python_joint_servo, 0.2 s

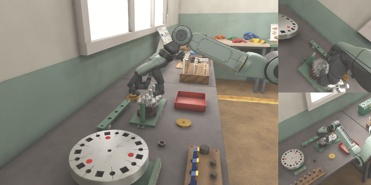R joints -1 11 102 13 -76 -12, 635 81 96, 0 9 -100, 96 26 2, 30, tips 21 22 130, 22 90 131, 8 52 89, -14 49 79. Torso joints 743. Base. Camera 417 767 395, 32 -87 -37, -94 -34 -1
arm.servo_j([-0.023, 0.186, 1.776, 0.223, -1.327, -0.201])
arm.gripper.move(0.030)
arm.move_thumb(0.021, 0.022, 0.130)
arm.move_index(0.022, 0.090, 0.131)
arm.move_middle(0.008, 0.052, 0.089)
arm.move_ring(-0.014, 0.049, 0.079)
torso.move(0.743)
base.move(0.000, 0.000, 0.000)

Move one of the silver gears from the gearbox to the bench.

arm.servo_j([-0.021, 0.173, 1.747, 0.229, -1.285, -0.211])
arm.move_index(0.022, 0.091, 0.131)
